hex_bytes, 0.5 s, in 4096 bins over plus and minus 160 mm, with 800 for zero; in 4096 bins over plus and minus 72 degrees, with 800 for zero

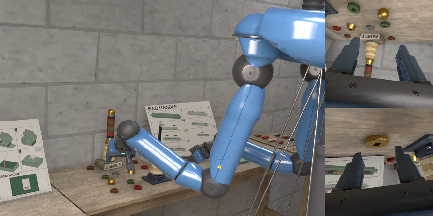R 136 585 1614, -65 69 30, -42 0 -91, 54. L -128 492 1389, -19 69 69, -96 0 -26, 63. Base. Camera 622, 2 20 98, 100 -8 0

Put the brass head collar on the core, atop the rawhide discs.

8567FE8AE8008008006E4800800800800800800538800800800
